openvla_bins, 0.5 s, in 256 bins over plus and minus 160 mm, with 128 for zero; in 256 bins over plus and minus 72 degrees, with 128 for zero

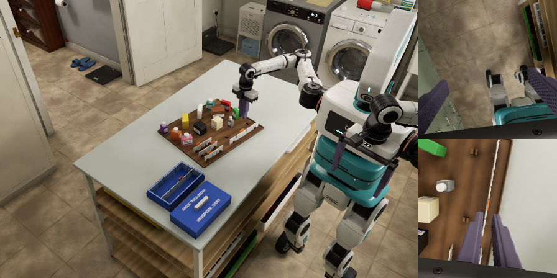R 174 -122 1810, -1 75 66, 70 48 -53, 15. L 435 119 1048, -1 75 66, -67 -50 55, 128. Base. Camera 1259, 1 -75 -66

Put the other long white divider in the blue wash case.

128 153 149 128 128 128 50 128 128 128 128 128 128 255 128 128 128
